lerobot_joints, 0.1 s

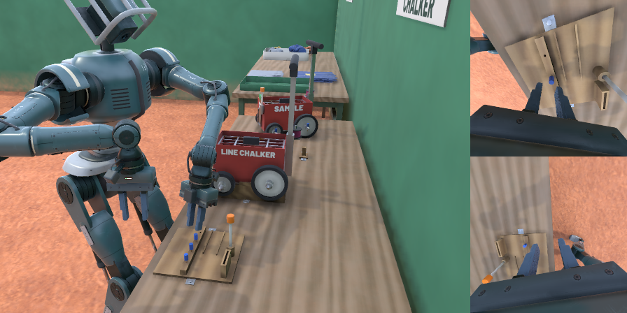R joints 77 68 -79 112 -100 91 104, 426 -330 942, 6 -6 -100, -87 -50 -2, 38. L joints 84 -10 -112 58 -76 59 145, 463 -139 824, -4 -21 -98, 99 -17 -1, 26. Torso joints 399. Base. Camera 1085 -942 1459, -48 79 -38, 86 52 0
{"right_j1.pos": 76.7, "right_j2.pos": 67.8, "right_j3.pos": -78.7, "right_j4.pos": 111.8, "right_j5.pos": -100.0, "right_j6.pos": 90.8, "right_j7.pos": 103.5, "right_grip.pos": 34, "left_j1.pos": 83.7, "left_j2.pos": -9.7, "left_j3.pos": -112.0, "left_j4.pos": 58.4, "left_j5.pos": -76.2, "left_j6.pos": 58.7, "left_j7.pos": 145.2, "left_grip.pos": 23, "t1.pos": 398.7, "forward.pos": 0.0, "left.pos": 0.0, "turn_left.pos": 0.0}

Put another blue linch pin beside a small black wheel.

{"right_j1.pos": 76.7, "right_j2.pos": 67.8, "right_j3.pos": -78.7, "right_j4.pos": 111.8, "right_j5.pos": -100.0, "right_j6.pos": 90.8, "right_j7.pos": 103.5, "right_grip.pos": 34, "left_j1.pos": 83.5, "left_j2.pos": -9.6, "left_j3.pos": -112.1, "left_j4.pos": 58.3, "left_j5.pos": -76.4, "left_j6.pos": 58.4, "left_j7.pos": 145.2, "left_grip.pos": 23, "t1.pos": 398.7, "forward.pos": 0.0, "left.pos": 0.1, "turn_left.pos": 0.0}
